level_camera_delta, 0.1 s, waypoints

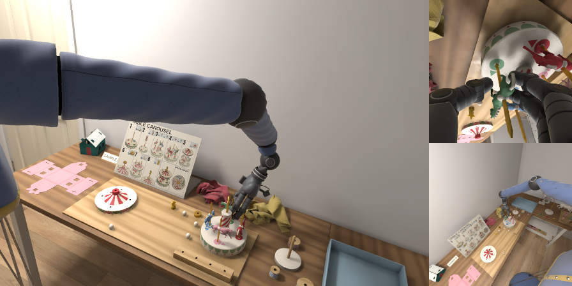R 149 781 945, -46 87 -16, -5 -20 -98, 22, tips 0 -24 176, 15 22 177, -15 20 177. Base. Camera 1645, 4 45 89, 100 -10 0

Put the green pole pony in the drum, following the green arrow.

R499501502493500503509t500496500i500504500m500506501 B500500500
